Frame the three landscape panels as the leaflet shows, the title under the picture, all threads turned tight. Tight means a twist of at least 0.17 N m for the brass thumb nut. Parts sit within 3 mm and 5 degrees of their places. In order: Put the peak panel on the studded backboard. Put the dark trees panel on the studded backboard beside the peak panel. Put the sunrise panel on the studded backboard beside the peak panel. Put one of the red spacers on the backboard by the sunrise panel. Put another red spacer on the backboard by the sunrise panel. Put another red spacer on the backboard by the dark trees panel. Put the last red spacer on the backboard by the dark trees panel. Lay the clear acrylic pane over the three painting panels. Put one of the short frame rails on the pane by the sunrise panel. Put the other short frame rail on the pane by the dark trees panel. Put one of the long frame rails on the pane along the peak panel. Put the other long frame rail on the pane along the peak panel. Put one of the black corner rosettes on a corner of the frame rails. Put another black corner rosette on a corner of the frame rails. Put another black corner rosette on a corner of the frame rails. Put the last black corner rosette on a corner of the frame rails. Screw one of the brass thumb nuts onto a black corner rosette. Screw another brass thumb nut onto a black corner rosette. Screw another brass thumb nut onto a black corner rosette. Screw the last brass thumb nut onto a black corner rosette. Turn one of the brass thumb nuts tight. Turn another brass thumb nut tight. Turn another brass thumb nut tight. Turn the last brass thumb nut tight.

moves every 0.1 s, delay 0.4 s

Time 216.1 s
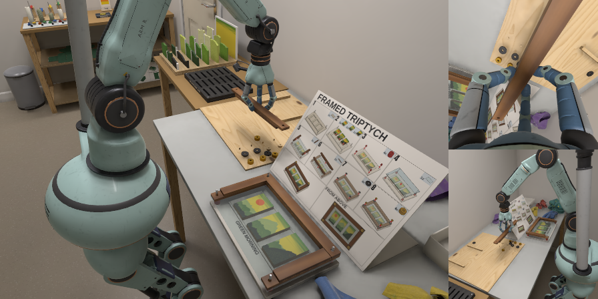C536 R527623480502600501592497539033t500477647i521514648m481517648e471506445

R491499446
R491501446
R492503446
R492504446
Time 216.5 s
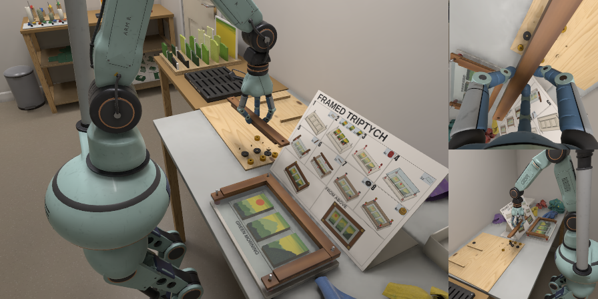C536 R523621456503600502592497540033t500477647i521514648m481517648e462501434

R492505447
R492507446
R492509446499500499500
R492512446
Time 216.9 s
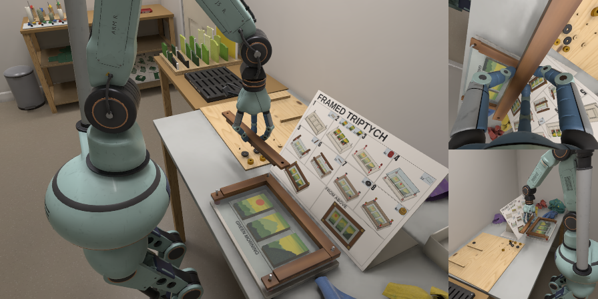C536 R519622432504600502591496540033t500477647i521514648m481517648e456498429

R492515447
R492519449499499500500
R493522451
R494528455
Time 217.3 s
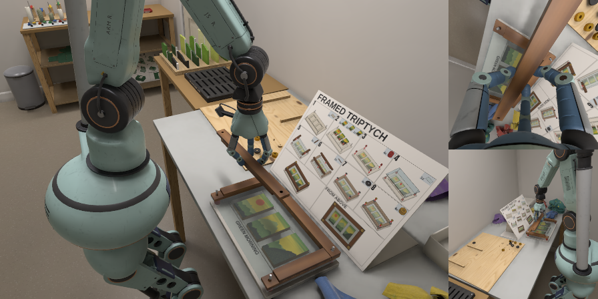C536 R515625409505600502591495540033t500477647i521514648m481518648e457498425

R495532463
R497532475
R499527487
R500516495
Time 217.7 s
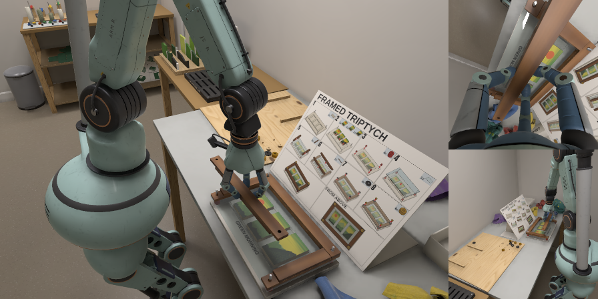C536 R512634387505600502591495541033t500477647i521514648m481518648e465501416

R500506499500500499500
hold
R499500500500500500500
R500500500
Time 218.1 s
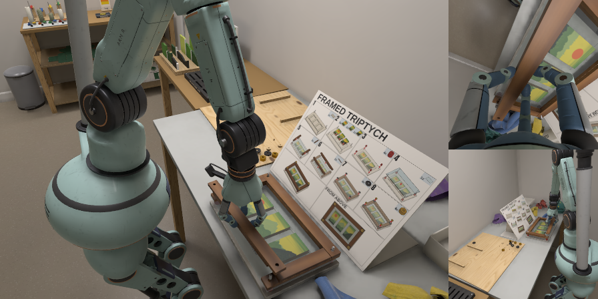C536 R510647378505600502591495541033t500477647i521514648m481518648e476508406

hold
R500500500500501500500
R498501499502504498500
R497502498503506497500
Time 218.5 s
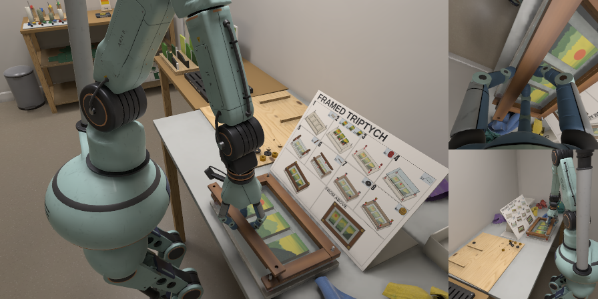C536 R510647378505600502591494541033t500477647i521514648m481518648e477508405

R498503498502505498500
R499504500
R500505500
R500505500
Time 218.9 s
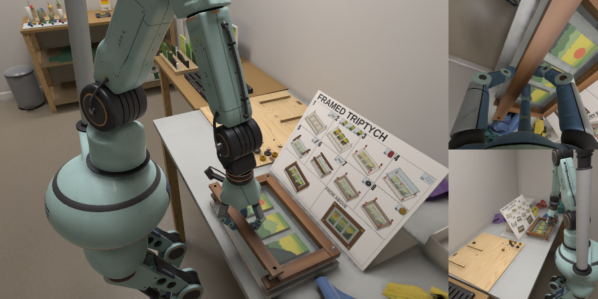C536 R510648378507600503592492537033t500477647i521514648m481518648e477508404

R500506500
R499507500
R499507500
R500507500
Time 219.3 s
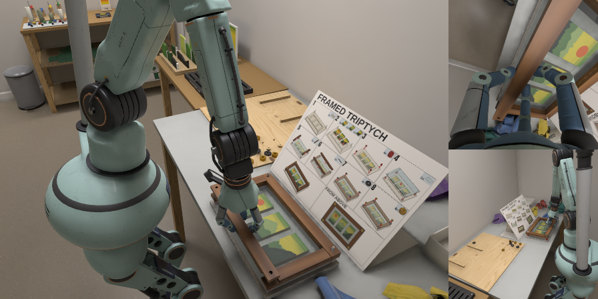C536 R510650378508600504593491534033t500477647i521514648m481518648e478509403

R500505500
R500502500
hold
hold
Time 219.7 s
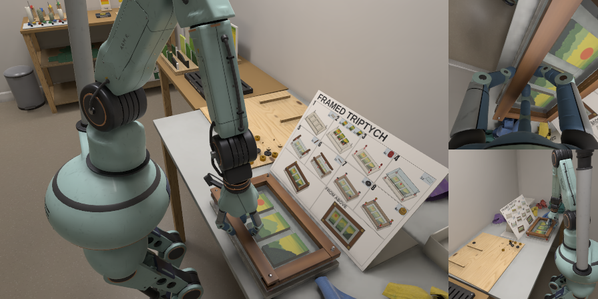C536 R510653378508600504593491534033t500478647i521514648m481518648e480511401

R500501501500500502500
R501502501499500503500
R501503500499499503500
hold
R500501500
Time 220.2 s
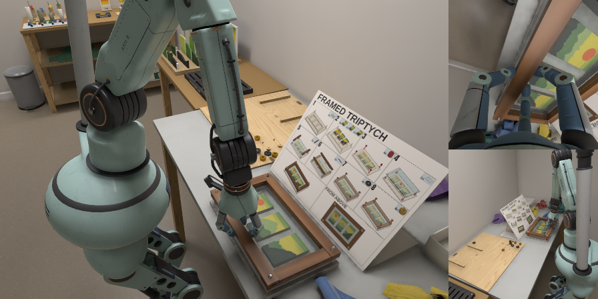C536 R510654378508600504593491534033t500478647i521514648m481518648e481512400

R500500500
hold
hold
Rt500501500i499498499m504494498
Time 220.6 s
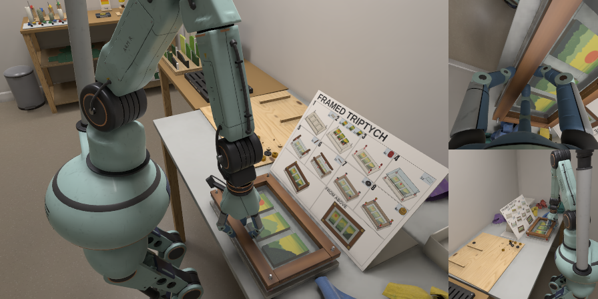C536 R510655378505600503593495535033t500478647i521514648m481518648e483513401

Ri500499500m501498500
Rt500499500i501500500m499501500
Rt500498499i502501500m497502500
Rt500496499i504502500m495503500
Rt500489499i510504499m489502499
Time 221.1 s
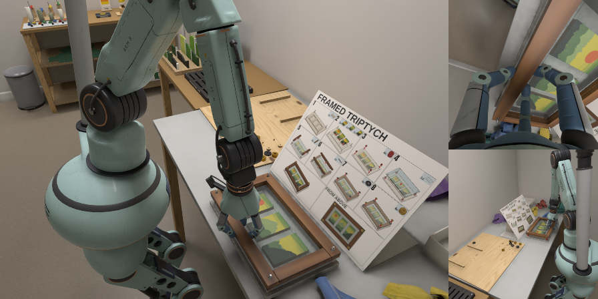C536 R510655378505600503593494535035t500476648i522515648m481517648e483513401

Rt500492499i507502498m491500499
Ri504501499m494498499
Ri500499500
Rm500498500
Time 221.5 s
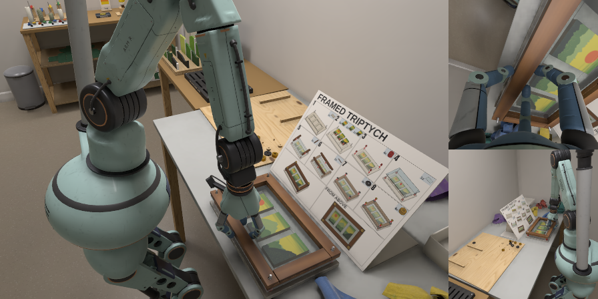C536 R510655378505600503593494535042t500472647i525516648m478520648e483513401

R500499500i499499500m500498500
R500494500499500502500
R500489500498500503500m500497500
R500488500498501503500
R500491501498501502500
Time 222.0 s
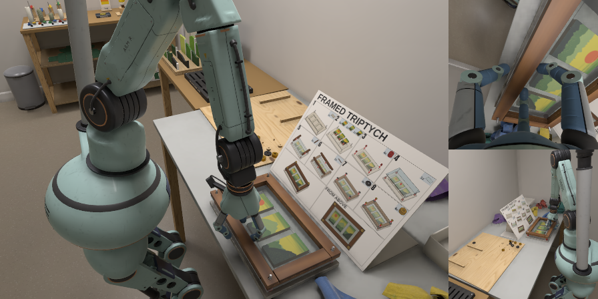C536 R510655378505600503593494535053t500465646i530517647m471519647e483513401

R501495500m500500499
R500499500500500501500m500501500
hold
R500500500
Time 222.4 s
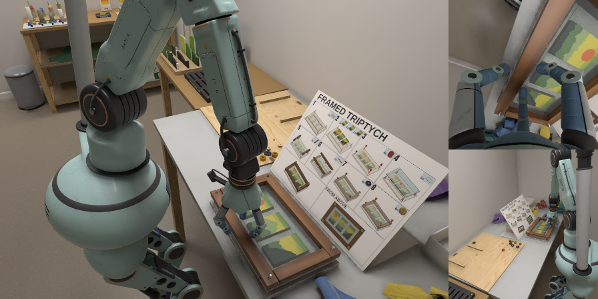C536 R510650378501600501594499535052t500465646i529517647m470516647e481511403

R501499502t500505501i494497500m505497500
R506496514500501499500t500511501i489493500m511494500
R511492529500503499500t500511500i489493500m511494500
R512486540501505498500t500513500i489493500m511494500
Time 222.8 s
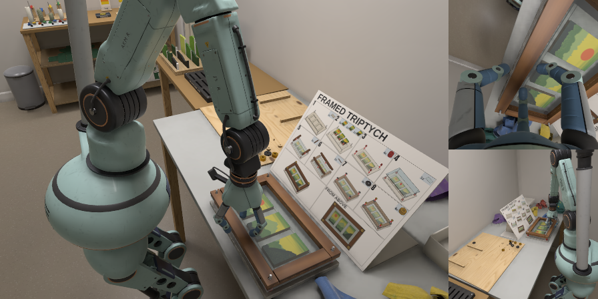C536 R510650378500600500594500535053t500465646i529517647m470517647e480510404

R511480546502507497500t500504499i496498499m504498499
R510478549503507497500t500511496i487493493m513493494
R510479549503507497500t500503499i496498498m504498498
R511480550503507497500t500510496i487493494m512493494
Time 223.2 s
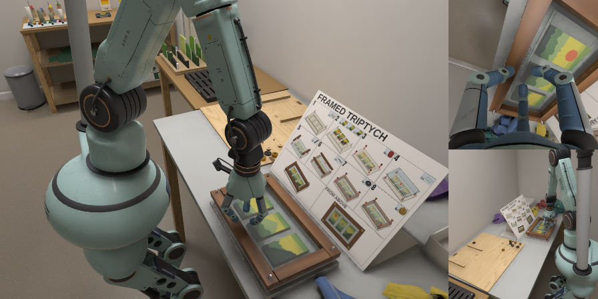C536 R513647386501600500595499532030t500476647i519511647m480512647e479509408

R512481550503507497500t500500502i503501503m498501503
R513483550503507498500t500502499i497498499m503498499
R514485550503507498500t500509496i489493493m512493493
R516488550503507497500t500501500i499499500m501499500
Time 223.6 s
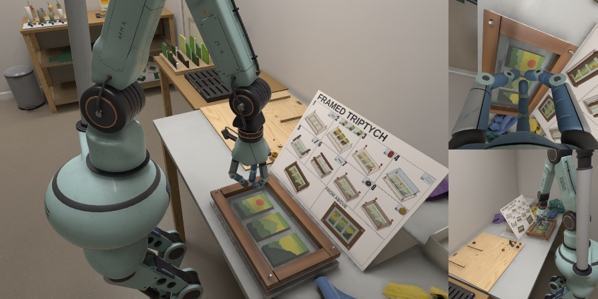C536 R518638408506600503598494521010t500485645i510506644m489507644e471503420

R518489551504507497500t500504498i494497497m506497497
R518491550504507498500t500495502i504503503m496503503
R519493550504507498500t500496503i506505504m494504504
R521495550504507497500t500496503
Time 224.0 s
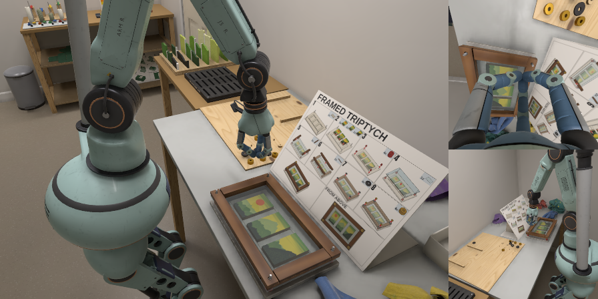C536 R523631430510599505599490510000t500491643i506502642m494503642e464501427

R522498550503507497500
R523500549503507498500m499501500
R525502549504507498500i501500500
R526504547504507497500
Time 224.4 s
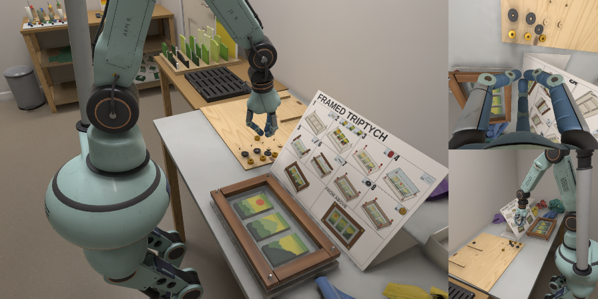C536 R532627452514599508599486499009t500486646i510506646m489506646e465502432

R527506548504507497500
R528508546504507498500
R529511545504507498500
R531513544504507497500
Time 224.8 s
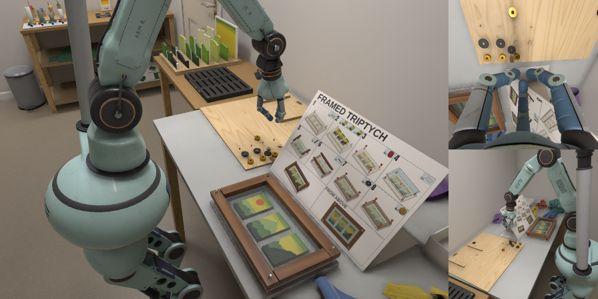C536 R542627473518598510598483487013t500485647i512507647m488507646e472506439

R532515542504507497500
R533517539504507498500
R534520537504506498500
R536523535505506497500
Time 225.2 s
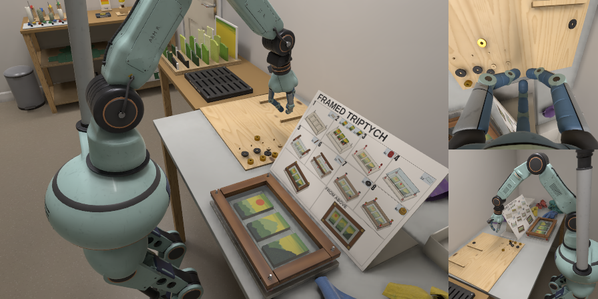C536 R555631493522597513595481476013t500485647i513507647m488507646e482514449

R537524532505507497500
R539526529504507497500
R539526526504507497500
R539526523504506498500
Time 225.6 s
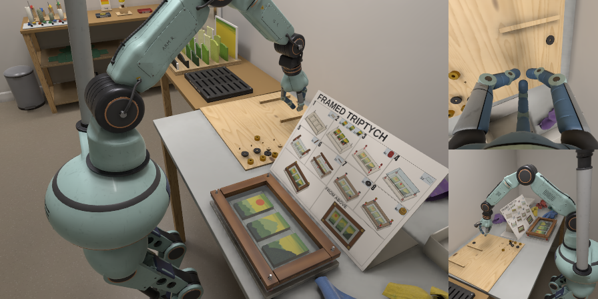C536 R569639511526595515592481466013t500485647i513507647m488507646e493528460

R539525521504506498500
R534520517504505498500
R526513512503503498500
R515507506
